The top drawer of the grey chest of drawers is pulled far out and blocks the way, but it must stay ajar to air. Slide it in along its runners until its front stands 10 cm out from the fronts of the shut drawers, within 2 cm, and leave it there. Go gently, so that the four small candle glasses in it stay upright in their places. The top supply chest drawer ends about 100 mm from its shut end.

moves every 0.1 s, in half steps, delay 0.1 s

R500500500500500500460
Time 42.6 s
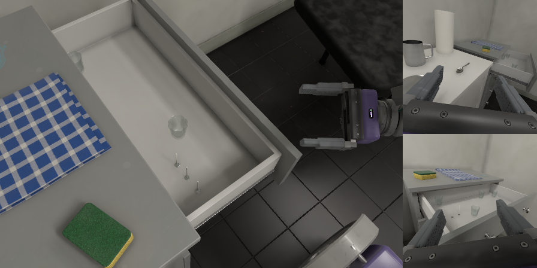C561 R555634337400507506504470595094e607560360 L589619191408507538539505592094e651544147

R500500508501500496460e490490493
R500502521502498491460e477472487
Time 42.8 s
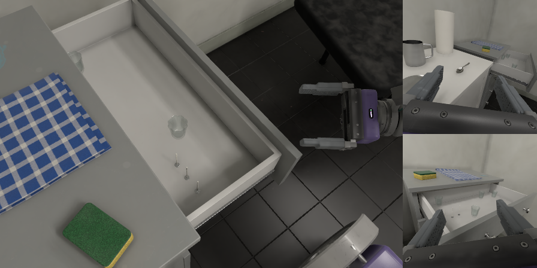C561 R555634338401508506504469595093e606559359 L589619191408507538539505592094e651544147

R494504540503494484500e475456477
R487510559507492477460
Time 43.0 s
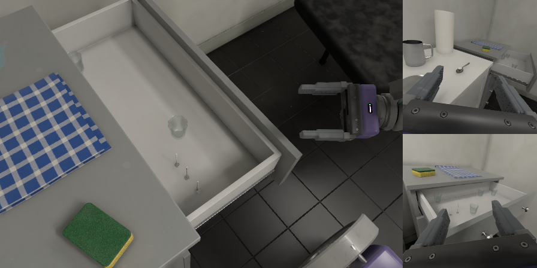C561 R554635342401514504500468595064e603555357 L589619191408507538539505592094e651544147

R484514572510492471460
R481518575510492468460
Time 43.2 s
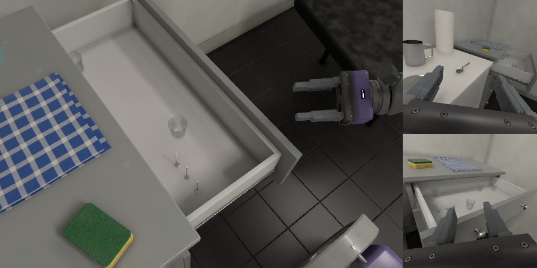C561 R552636350403524502493465593036e602548354 L589619191408507538539505592094e651544147

R478522575508492467465
R475524575508494467500
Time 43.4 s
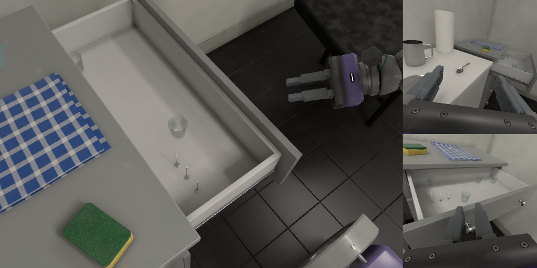C561 R550639358407536499485463592007e600544351 L589619191408507538539505592094e651544147

R473526575510494468500
R471528571510492468500
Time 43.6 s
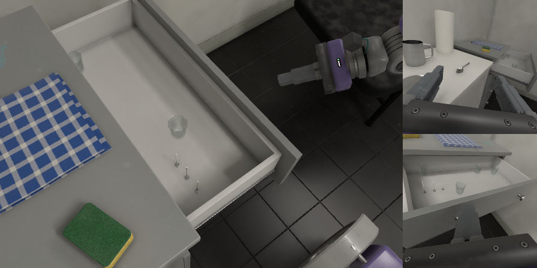C561 R547642366412547499478462590000e597542349 L589619191408507538539505592094e651544147

R470530570510492468500
R467532567510492468500
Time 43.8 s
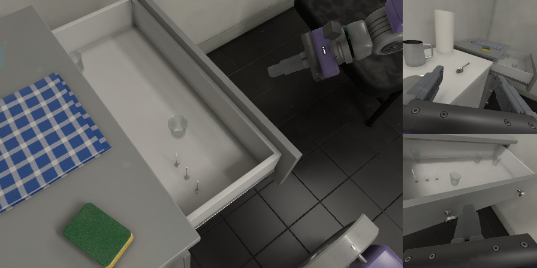C561 R543645374418557497471462588000e594542348 L589619191408507538539505592094e651544147

R465534565508492467500
R461534564508492467500e475526501
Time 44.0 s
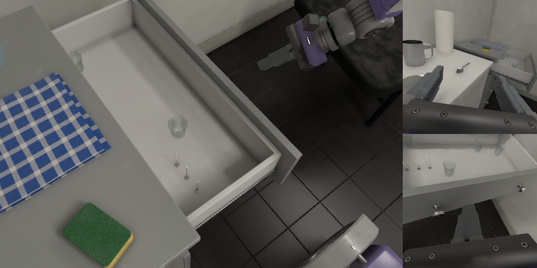C561 R539649381426567497463463585000e591544347 L589619191408507538539505592094e651544147

R459538560510492468500
R456538555511492470500
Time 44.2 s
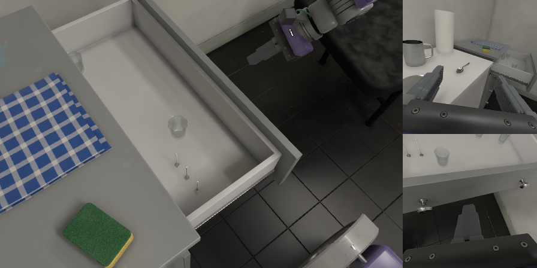C561 R535653388434575497456465582000e588548348 L589619191408507538539505592094e651543147

R451538542511494470500
R450538528509494473500
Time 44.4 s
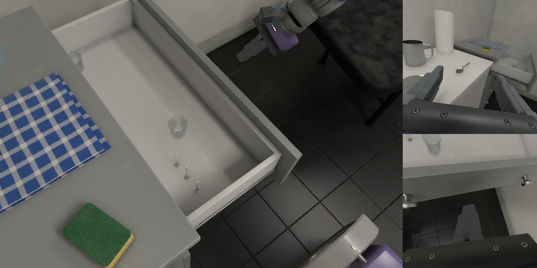C561 R529657393444583499449467580000e582554346 L589619191408507538539505592094e651544147

R461530510506494478500
R473520497503498484500
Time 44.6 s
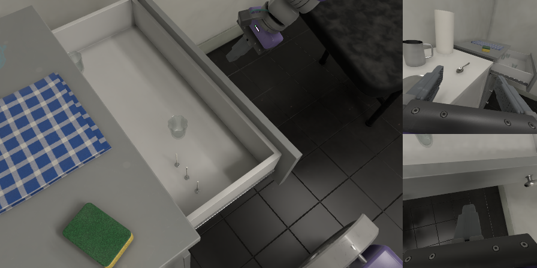C561 R525661395451587499444470577000e577559344 L589619191408507538539505592094e651544147

R484510494502500491500
hold
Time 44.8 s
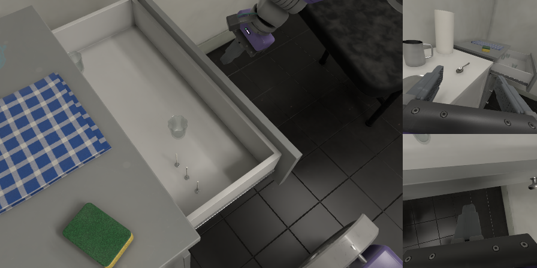C561 R523662394455589500443471577000e574561343 L589619191408507538539505592094e651544147

hold
hold
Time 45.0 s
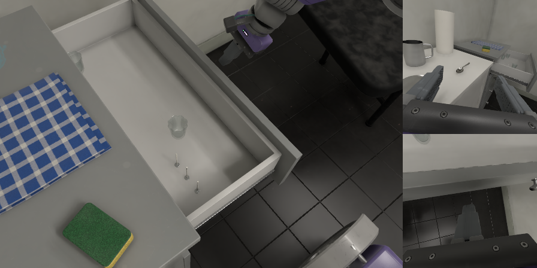C561 R523662394455589500443471577000e574561343 L589619191408507538539505592094e651544147

hold
R496500496
R491500492
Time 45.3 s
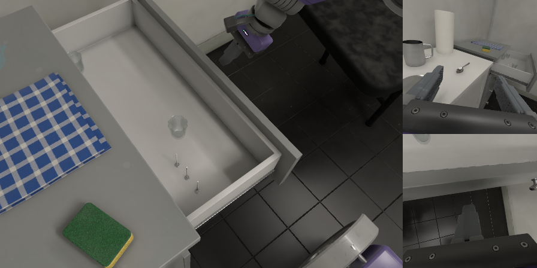C561 R522662394455589500443471577000e574561343 L589619191408507538539505592094e651544147

R485500489
R482500487
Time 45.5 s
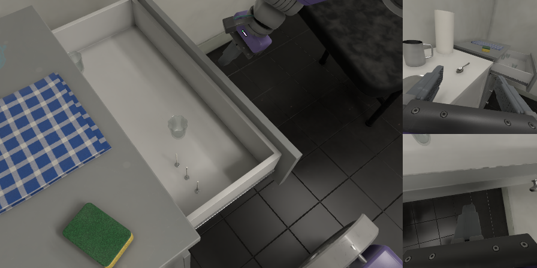C561 R521662393454589500443471577000e573561342 L589619191408507538539505592094e651544147

R481500485
R482500487
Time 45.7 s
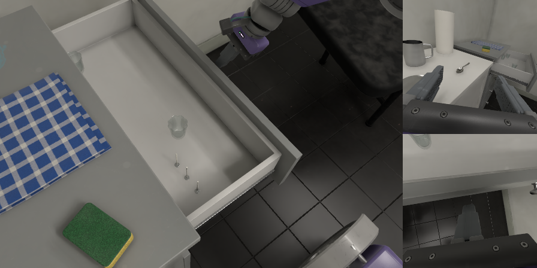C561 R519662391454589500443471577000e572560341 L589619191408507538539505592094e651544147

R482500487
R481500485497500500500
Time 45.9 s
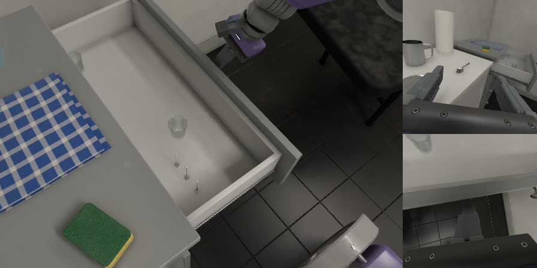C561 R517662390455589500443471577000e571560340 L589619191408507538539505592094e651544147

R475500483
R468502479
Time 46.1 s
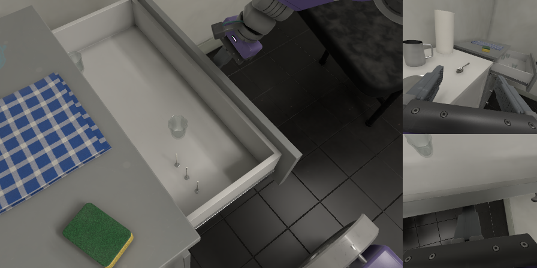C561 R516662389455589500443472578000e570561340 L589619191408507538539505592094e651544147

R450502466497498503500
R434502454
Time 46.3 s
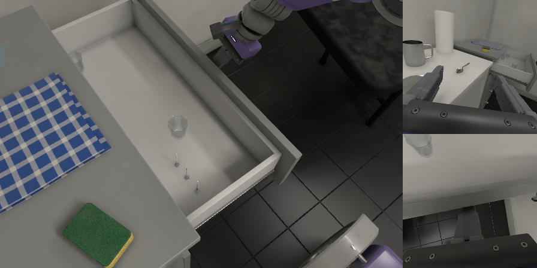C561 R515662388456590500444472578000e569561338 L589619191408507538539505592094e651544147

R429502450495496506500
R434502454
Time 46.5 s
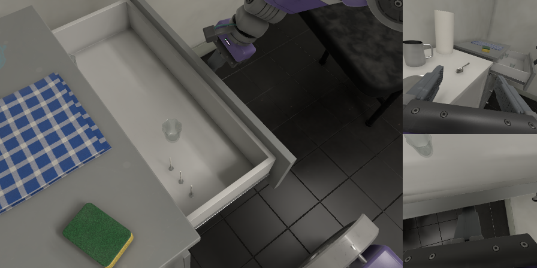C561 R510662384456590500443472578000e567562336 L589619191408507538539505592094e651544147

R437502456495498506500
R435502455
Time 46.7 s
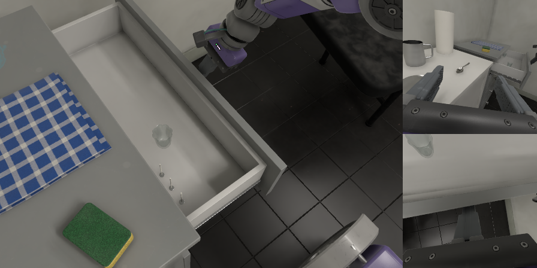C561 R505662381455589498443473577000e565563334 L589619191408507538539505592094e651544147

R434502454
R435502455496498504500
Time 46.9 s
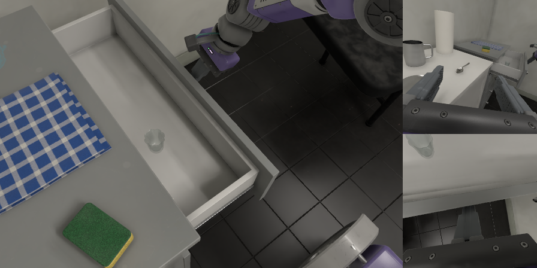C561 R501662377455589498443473578000e563564332 L589619191408507538539505592094e651544147

R437502456495498506500
R437502456
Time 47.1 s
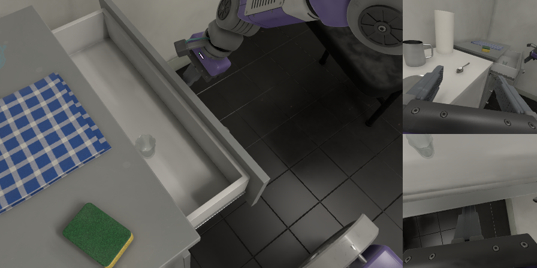C561 R496662374455589497443474578000e561565330 L589619191408507538539505592094e651544147

R435502455496498504500
R435502455496498504500
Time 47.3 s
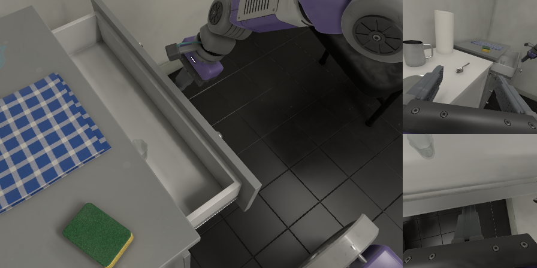C561 R491662371454589496443474578000e559567328 L589619191408507538539505592094e651544147

R443502459
R449502464497498506500
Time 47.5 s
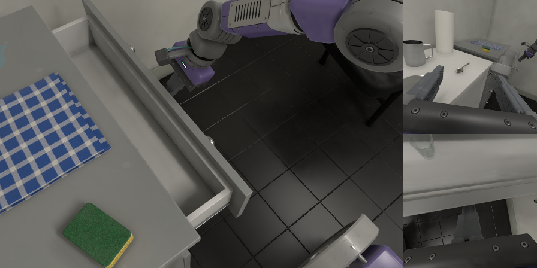C561 R487662367454589495443474578000e558569326 L589619191408507538539505592094e651544147

R456502468
R459502471496500504500
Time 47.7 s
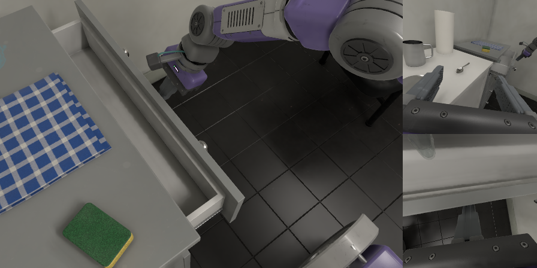C561 R484662365453588495443474578000e557570325 L589619191408507538539505592094e651544147

R466500475496500504500
R474500482
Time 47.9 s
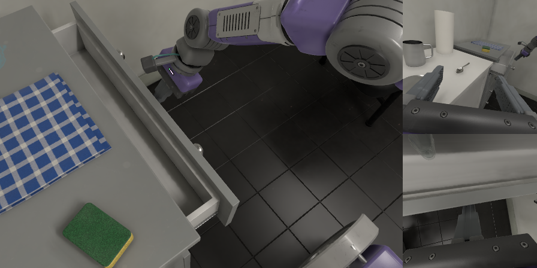C561 R481662363453588495443474578000e556571324 L589619191408507538539505592094e651544147

R478500486
hold
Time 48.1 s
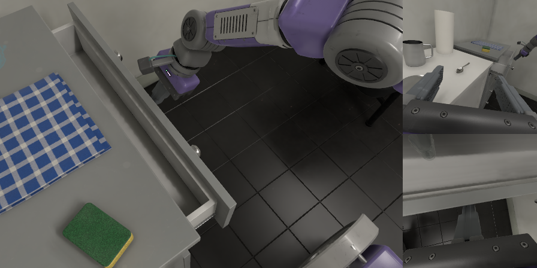C561 R481662363453588495443474578000e556571324 L589619191408507538539505592094e651544147

hold
R497500497499498504540
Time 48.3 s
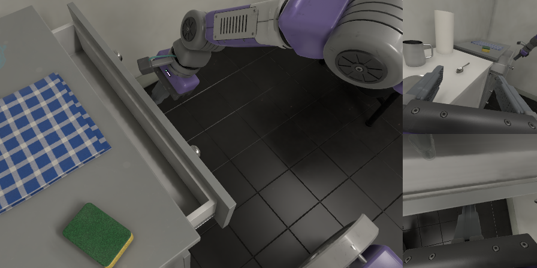C561 R481662363453588494443474578000e556571324 L589619191408507538539505592094e651544147

R516496509499498504540
R547486526499500501540
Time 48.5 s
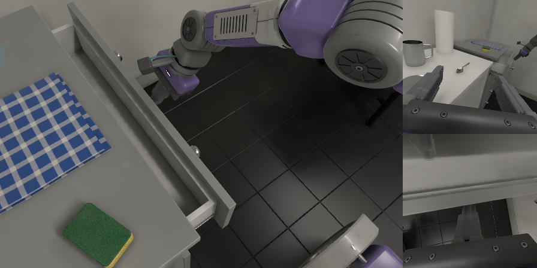C561 R481662363452588494442474578000e557569326 L589619191408507538539505592094e651544147

R571474537499500501540
R574464529499500501540
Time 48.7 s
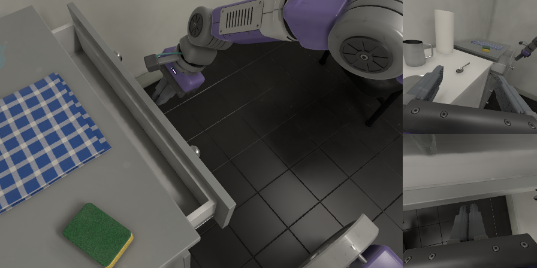C561 R487660367452587494443474578021e561563329 L589619191408507538539505592094e651544147

R566458519500500500540
R549462509500500500540
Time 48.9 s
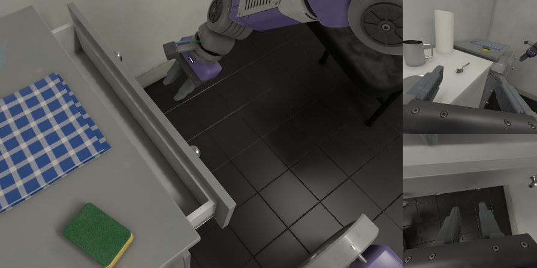C561 R495656369451587494443474578049e564556331 L589619191408507538539505592094e651544147

R531474504499500499538
R514488499
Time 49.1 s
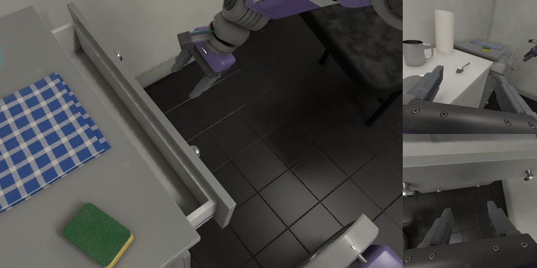C561 R500652370451587494443474578078e566552331 L589619191408507538539505592094e651544147

hold
R500500500
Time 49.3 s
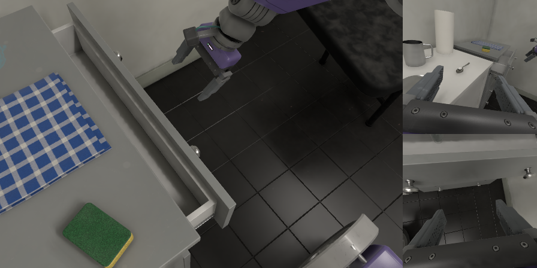C561 R501651370452587493443474578094e567551331 L589619191408507538539505592094e651544147

hold
hold
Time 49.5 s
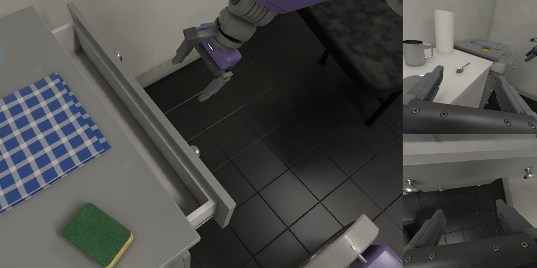C561 R501651370452587493443474578094e567551331 L589619191408507538539505592094e651544147

hold
hold
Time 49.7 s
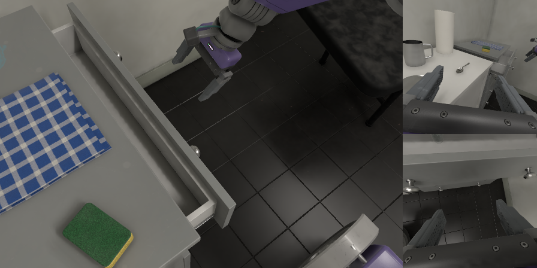C561 R501651370452587493443475578094e567551331 L589619191408507538539505592094e651544147

hold
hold
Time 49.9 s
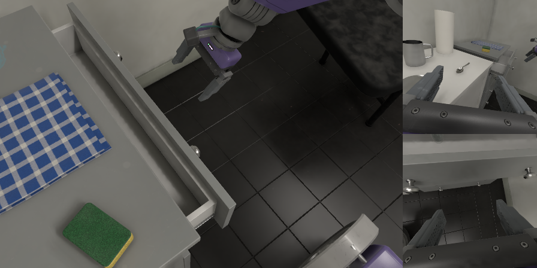C561 R501651370452587493443475578094e567551331 L589619191408507538539505592094e651544147

hold
hold
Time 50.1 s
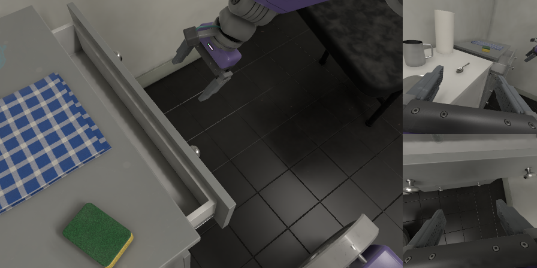C561 R501651370452587493443475578094e567551331 L589619191408507538539505592094e651544147

done
